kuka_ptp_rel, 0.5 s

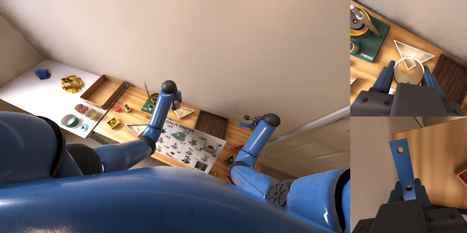R joints 30 13 94 0 -86 70, 521 -474 121, 31 -18 -94, -93 14 -33, 28. L joints -14 19 102 0 -98 18, 597 84 213, 38 -9 -92, 4 -99 12, 59. Torso joints 733. Base. Camera 97 10 862, 49 8 -87, 15 -99 0

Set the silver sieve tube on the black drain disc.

R: PTP_REL {A1 0.05, A2 -0.10, A3 -0.54, A4 0.03, A5 0.63, A6 -0.05}
R: GRIP(19.8)
L: PTP_REL {A1 -0.06, A2 -0.23, A3 -0.40, A4 -0.03, A5 0.63, A6 0.04}
L: GRIP(50.9)
SET_torso({t1 10.0})
